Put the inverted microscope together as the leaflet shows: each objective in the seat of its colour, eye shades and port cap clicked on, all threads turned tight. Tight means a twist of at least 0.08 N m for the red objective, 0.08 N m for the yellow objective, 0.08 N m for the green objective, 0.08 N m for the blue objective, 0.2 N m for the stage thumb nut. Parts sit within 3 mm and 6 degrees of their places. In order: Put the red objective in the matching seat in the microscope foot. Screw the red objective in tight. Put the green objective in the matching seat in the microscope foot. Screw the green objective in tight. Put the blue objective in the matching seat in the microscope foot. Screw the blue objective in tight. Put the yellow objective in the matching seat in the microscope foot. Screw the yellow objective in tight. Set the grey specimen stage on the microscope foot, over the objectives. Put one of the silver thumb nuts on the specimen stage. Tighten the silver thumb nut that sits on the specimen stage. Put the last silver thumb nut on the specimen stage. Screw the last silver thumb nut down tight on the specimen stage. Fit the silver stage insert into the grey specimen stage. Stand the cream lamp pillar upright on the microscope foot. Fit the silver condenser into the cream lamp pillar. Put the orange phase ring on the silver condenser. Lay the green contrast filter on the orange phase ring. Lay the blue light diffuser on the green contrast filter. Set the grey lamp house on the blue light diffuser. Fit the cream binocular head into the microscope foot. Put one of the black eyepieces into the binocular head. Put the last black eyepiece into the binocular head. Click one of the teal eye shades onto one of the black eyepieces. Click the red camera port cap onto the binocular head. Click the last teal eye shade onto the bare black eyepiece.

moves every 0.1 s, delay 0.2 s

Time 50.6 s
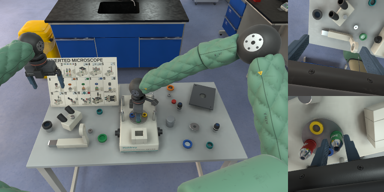C545 R502714421500600500504500400033e596581382 L402659420500600500600500505110e376606296

R502499500500446500500
R501499499500445500500
R501499499500444500500
R501498499500444500500
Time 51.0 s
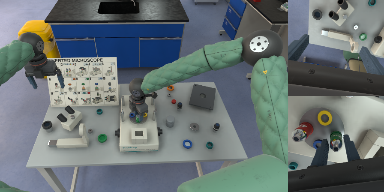C545 R502714421500600500576500435033e606592391 L402659420500600500600500505110e376606296

R501499499500444500500
R501499499500445500500
R501499499500443500500e510531517
R501499498500443501500
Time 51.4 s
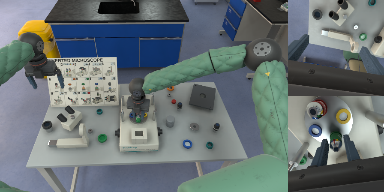C545 R502714421500600500600500500033e615603399 L402659420500600500600500505110e376606295

R501499498500445501500
R501499499500445500500e505528513
R501499499500445500500
R501498499500445500500
